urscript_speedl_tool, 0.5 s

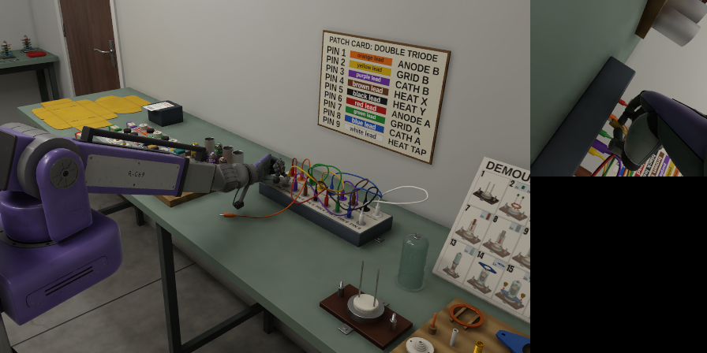R 85 636 1326, 98 17 1, -2 1 100, 0, tips 18 38 104, 19 57 103, 7 32 72, -8 29 65, -17 31 58. Base. Camera 708, 0 43 90, 100 -1 0

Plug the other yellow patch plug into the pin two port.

speedl(in_tool([0.012, 0.001, -0.010, 0.00, 0.07, -0.01]), a=5)
rq_move(255)
set_thumb([0.002, 0.011, -0.012])
set_index([0.002, -0.007, -0.009])
set_middle([0.000, 0.000, -0.003])
set_ring([0.000, -0.001, -0.002])
set_little([0.000, 0.000, -0.003])
set_base([0.000, 0.000, 0.000])
